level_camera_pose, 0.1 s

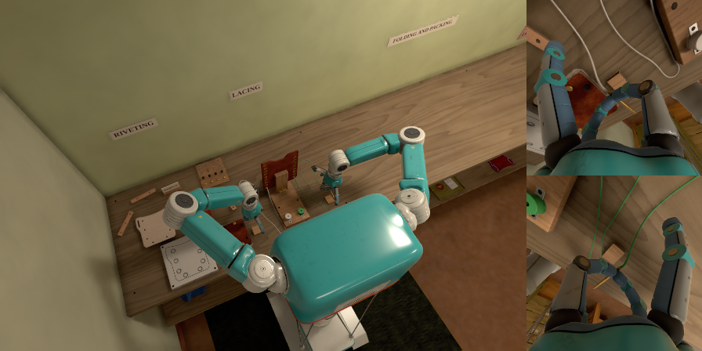R 230 1292 743, -6 100 -2, 95 6 32, 0, tips 0 -6 111, 80 0 120, 0 7 111, -79 0 120. L -107 1295 614, 5 100 1, 86 -5 51, 0, tips 0 6 111, 81 0 119, 0 -6 111, -81 0 119. Base. Camera 1379, -4 84 54, 100 5 0
R557823436494600498595506532000t500500500i500500500m500500500r500500500 L473824403505600501586495551000t500500500i500500500m500500500r500500500 B500500500

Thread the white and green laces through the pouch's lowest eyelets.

R558818437480598492598520507000t500503498m500495497r500500499 L472818404520598507570481569000t500497498m500505497r501500500
